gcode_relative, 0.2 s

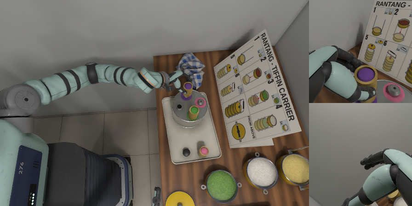R 521 -82 1268, 54 84 10, 84 -55 5, 81, tips 13 -10 103, 18 89 104, 3 90 105. L 624 314 985, 56 -34 -75, -52 -85 0, 32, tips 12 -16 104, 18 -61 105, 4 -61 105. Base. Camera 504 -42 1707, -2 39 -92, 99 -9 -7

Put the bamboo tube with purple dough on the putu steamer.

T2 G91 G1 X0.2 Y1.0 Z-7.2 A-0.1 B0.5 C0.0 S16.7
T2 M100 (thumb) 1.3 -0.9 0.0
